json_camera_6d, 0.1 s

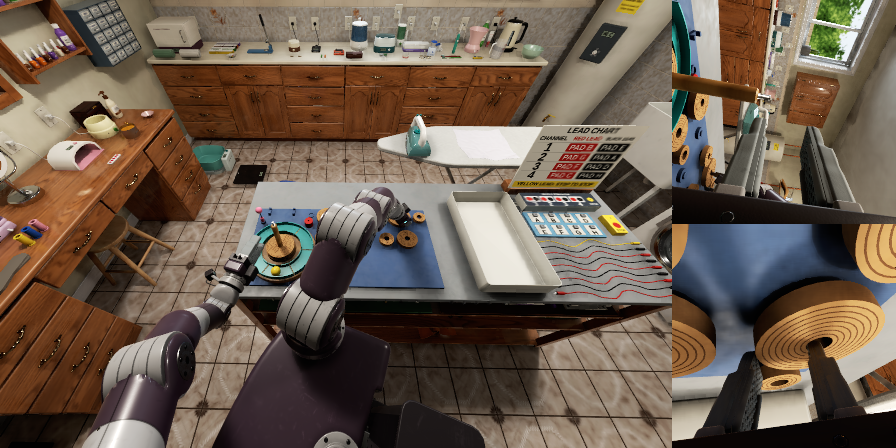R 298 -20 1028, 50 21 84, -48 -74 47, 39. L -245 60 741, 30 -75 59, 0 -62 -79, 31. Base. Head -69 52. Camera 850, 0 -61 -79
{"right": {"position": [0.298, -0.020, 1.028], "rotation": [-0.716, 0.643, 0.272, -0.483, -0.738, 0.472], "gripper": 0.039}, "left": {"position": [-0.245, 0.060, 0.741], "rotation": [-0.955, -0.232, 0.184, -0.002, -0.616, -0.787], "gripper": 0.031}, "base": [0.000, 0.000, 0.000], "head": [-1.207, 0.908]}

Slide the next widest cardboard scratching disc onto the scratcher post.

{"right": {"position": [0.298, -0.023, 1.024], "rotation": [-0.716, 0.642, 0.273, -0.482, -0.738, 0.472], "gripper": 0.038}, "left": {"position": [-0.245, 0.060, 0.741], "rotation": [-0.955, -0.232, 0.184, -0.002, -0.616, -0.787], "gripper": 0.031}, "base": [0.000, 0.000, 0.000], "head": [-1.205, 0.908]}
